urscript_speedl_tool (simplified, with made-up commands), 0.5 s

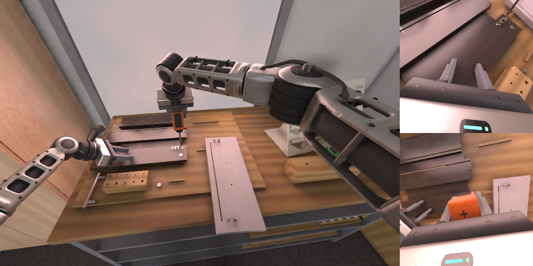R -84 330 477, -6 93 36, 99 0 17, 42. L -301 487 422, 56 67 48, 64 1 -77, 44. Base. Camera 542, 0 66 75, 100 0 0

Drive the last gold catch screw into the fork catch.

right: speedl(in_tool([0.006, -0.002, -0.013, 0.12, -0.01, -0.29]), a=5)
right: rq_move(181)
left: speedl(in_tool([0.000, 0.000, 0.000, 0.00, 0.00, 0.00]), a=5)
left: rq_move(153)
set_base([0.000, 0.000, 0.000])
